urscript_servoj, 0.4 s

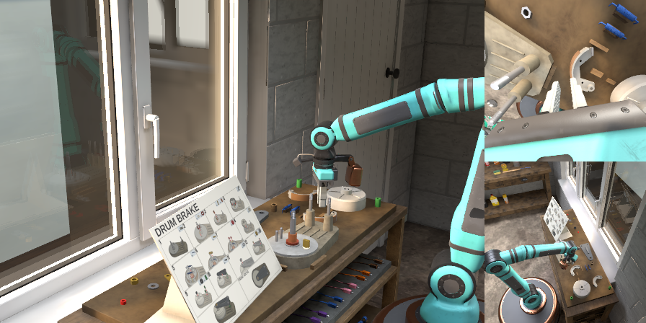R joints -12 -13 128 0 65 153, 482 93 818, 0 1 -100, 63 -77 0, 21. Base. Camera -382 1784 1564, 54 -78 -31, -82 -57 1
servoj([-0.2130, -0.2250, 2.2255, 0.0070, 1.1362, 2.6645])
rq_move(207)
set_base([0.000, 0.000, 0.0000])

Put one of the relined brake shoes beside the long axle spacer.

servoj([-0.1713, -0.2051, 2.2677, 0.0048, 1.0759, 2.6746])
